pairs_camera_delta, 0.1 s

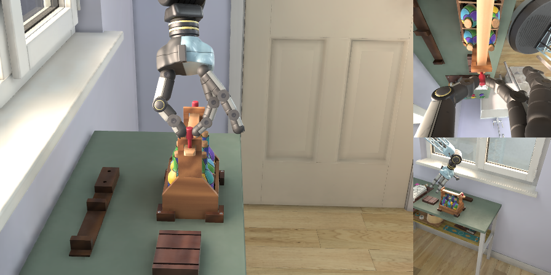R -34 -21 1107, 5 100 -1, 100 -6 -6, 8, tips 0 -17 175, 30 95 176, 0 15 177, -30 97 176. Base. Camera 670, 1 -91 -42

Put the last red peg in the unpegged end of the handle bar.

position x=+0 y=+1 z=-3 grip=-8 thumb thumb_x=+0 thumb_y=+20 thumb_z=-9 index index_x=+0 index_y=+0 index_z=+0 middle middle_x=+0 middle_y=-31 middle_z=-17 ring ring_x=+0 ring_y=+0 ring_z=+0 | base forward=+0 left=+0 turn_left=+0.0
